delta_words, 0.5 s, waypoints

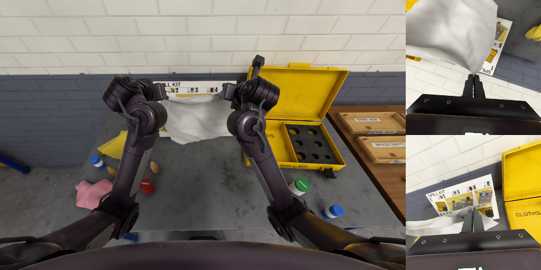R 97 349 458, -16 60 78, 97 25 1, 2. L -151 350 456, 15 60 78, -97 25 -1, 2. Base. Head 0 52. Camera 716, 0 79 62, 100 0 0

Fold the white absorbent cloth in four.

R right 0 open 2 L right 0 open 1 B500499500 E501499
